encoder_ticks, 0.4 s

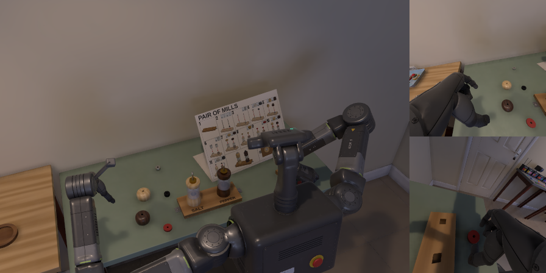R joints 127 44 -135 131 -90 97 17, 346 -307 18, 18 -9 -98, -42 -91 0, 28, tips 16 17 106, 16 77 108, 6 43 75, -10 40 66, -22 39 60. L joints 108 101 -64 107 101 -82 34, 373 475 254, 11 -38 -92, -96 -29 1, 48, tips 15 -4 124, 15 -89 125, 7 -44 74, -10 -40 66, -22 -39 60. Torso joints 201. Base. Camera -531 452 1164, 73 -27 -63, -36 -93 -2
3496,2546,507,3539,1027,3154,2245,28,16,17,106,16,77,108,6,43,75,-10,40,66,-22,39,60,3272,3202,1320,3271,3202,1114,2431,48,15,-4,124,15,-89,125,7,-44,74,-10,-40,66,-22,-39,60,201,0,0,2048

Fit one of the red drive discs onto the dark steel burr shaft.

3475,2540,501,3529,1009,3143,2249,28,16,17,106,16,77,107,6,43,75,-10,40,66,-21,39,60,3272,3202,1321,3271,3202,1113,2431,47,15,-4,124,15,-89,125,7,-44,74,-10,-40,66,-21,-39,59,201,0,0,2048
